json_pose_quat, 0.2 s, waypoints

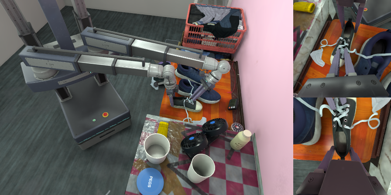R 569 414 33, 15 14 -98, 69 -72 0, 49. L 637 510 72, -7 -58 -81, -94 31 -14, 12. Camera 1034 -57 912, -52 31 -80, 53 85 -1
{"right": {"position": [0.569, 0.414, 0.033], "rotation": [0.039, -0.923, -0.371, -0.098], "gripper": 0.049}, "left": {"position": [0.637, 0.510, 0.072], "rotation": [0.207, 0.541, -0.782, 0.230], "gripper": 0.012}}

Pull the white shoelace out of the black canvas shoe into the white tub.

{"right": {"position": [0.570, 0.413, 0.032], "rotation": [0.039, -0.924, -0.369, -0.096], "gripper": 0.039}, "left": {"position": [0.636, 0.508, 0.067], "rotation": [0.195, 0.544, -0.787, 0.216]}}
